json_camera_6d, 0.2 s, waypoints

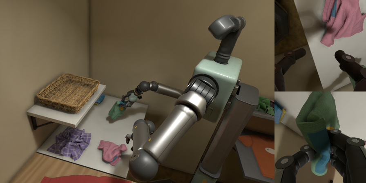R -111 95 1407, -69 56 46, 37 82 -44, 4, tips 0 -9 144, 23 7 146, 0 13 148, -23 7 146. L -29 330 1125, -36 60 71, -78 -61 12, 51, tips 0 35 145, 23 -102 129, 0 -33 147, -23 -102 129. Base. Camera 1833, 13 -84 -53
{"right": {"position": [-0.111, 0.095, 1.407], "rotation": [0.627, 0.136, 0.767, 0.366, 0.818, -0.445], "gripper": 0.004, "thumb": [0.000, -0.009, 0.144], "index": [0.023, 0.007, 0.146], "middle": [0.000, 0.013, 0.148], "ring": [-0.023, 0.007, 0.146]}, "left": {"position": [-0.029, 0.330, 1.125], "rotation": [-0.506, 0.516, -0.691, -0.784, -0.610, 0.119], "gripper": 0.051, "thumb": [0.000, 0.035, 0.145], "index": [0.023, -0.102, 0.129], "middle": [0.000, -0.033, 0.147], "ring": [-0.023, -0.102, 0.129]}, "base": [0.000, 0.000, 0.000]}

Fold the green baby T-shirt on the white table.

{"right": {"position": [-0.112, 0.088, 1.414], "rotation": [0.679, 0.246, 0.692, 0.266, 0.796, -0.544], "gripper": 0.000, "thumb": [0.000, -0.004, 0.143], "index": [0.023, 0.005, 0.145], "middle": [0.000, 0.006, 0.145], "ring": [-0.023, 0.006, 0.145]}, "left": {"position": [-0.029, 0.330, 1.125], "rotation": [-0.506, 0.516, -0.691, -0.784, -0.610, 0.119], "gripper": 0.051, "thumb": [0.000, 0.035, 0.145], "index": [0.023, -0.102, 0.129], "middle": [0.000, -0.034, 0.146], "ring": [-0.023, -0.102, 0.129]}, "base": [0.000, 0.000, 0.000]}
